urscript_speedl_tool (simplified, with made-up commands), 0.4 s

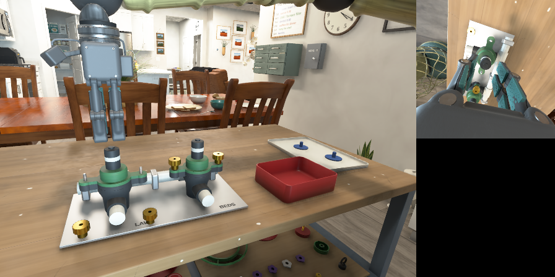R -181 123 423, 1 100 0, -37 1 93, 42. Camera 1105, 1 31 95, 100 -4 0

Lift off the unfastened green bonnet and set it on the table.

speedl(in_tool([0.001, -0.001, 0.019, 0.00, 0.00, 0.00]), a=5)
rq_move(160)
